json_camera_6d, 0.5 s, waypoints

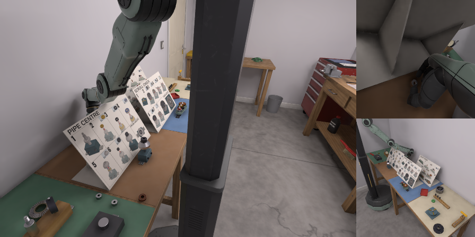R -427 124 1059, -3 85 52, 35 49 -80, 19, tips 22 30 128, 23 83 131, 8 52 90, -13 48 80. Base. Camera 654, 3 -87 -49
{"arm": {"position": [-0.427, 0.124, 1.059], "rotation": [0.936, -0.162, 0.314, 0.352, 0.494, -0.795], "gripper": 0.019, "thumb": [0.022, 0.030, 0.128], "index": [0.023, 0.083, 0.131], "middle": [0.008, 0.052, 0.090], "ring": [-0.013, 0.048, 0.080]}, "base": [0.000, 0.000, 0.000]}

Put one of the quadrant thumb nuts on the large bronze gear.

{"arm": {"position": [-0.425, 0.134, 1.065], "rotation": [0.926, -0.193, 0.323, 0.376, 0.502, -0.779], "gripper": 0.019, "thumb": [0.022, 0.030, 0.128], "index": [0.023, 0.083, 0.131], "middle": [0.008, 0.053, 0.089], "ring": [-0.014, 0.048, 0.080]}, "base": [0.000, 0.000, 0.000]}
